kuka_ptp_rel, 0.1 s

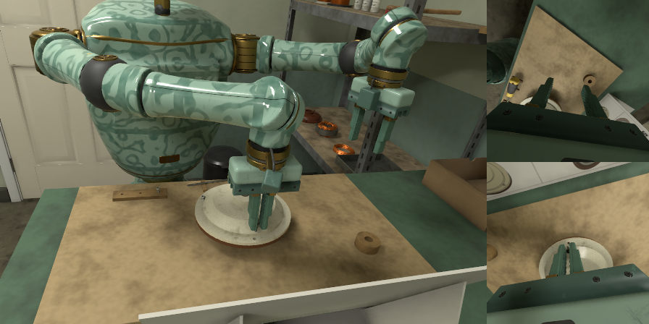R joints 105 -10 -87 41 -129 113 25, 611 48 103, 3 -1 -100, -19 -98 0, 8. L joints 110 50 -77 87 148 -140 10, 554 320 203, -1 0 -100, 99 14 0, 55. Torso joints 227. Base. Camera 997 -196 471, -77 41 -48, 42 90 9

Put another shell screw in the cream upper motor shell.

R: PTP_REL {A1 -0.29, A2 0.23, A3 -0.03, A4 0.53, A5 -0.07, A6 -0.24, A7 0.42}
R: GRIP(0.0)
